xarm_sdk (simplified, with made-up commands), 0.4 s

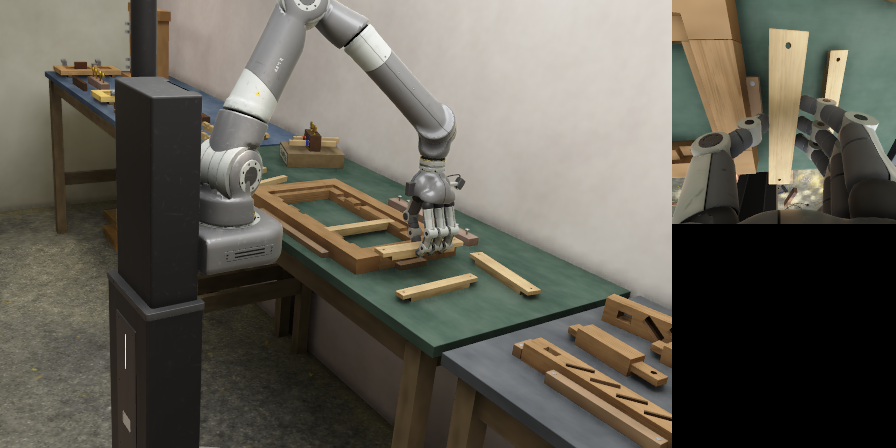R 498 -163 985, 0 -5 -100, -9 -99 5, 33, tips 0 -30 175, 30 26 178, 0 26 178, -30 25 178. Base. Camera -623 -1294 1584, 57 75 -34, 81 -58 9
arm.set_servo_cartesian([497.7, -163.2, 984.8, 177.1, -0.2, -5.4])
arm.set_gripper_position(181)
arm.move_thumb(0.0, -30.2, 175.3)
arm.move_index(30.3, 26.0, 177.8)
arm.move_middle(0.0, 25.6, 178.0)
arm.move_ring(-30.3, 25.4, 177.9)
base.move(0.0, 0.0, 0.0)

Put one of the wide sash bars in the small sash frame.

arm.set_servo_cartesian([514.5, -69.5, 984.1, 177.7, 0.1, -3.6])
arm.set_gripper_position(100)
arm.move_thumb(0.0, -11.1, 168.9)
arm.move_index(30.3, 17.1, 175.2)
arm.move_middle(0.0, 15.7, 175.2)
arm.move_ring(-30.3, 15.5, 175.2)
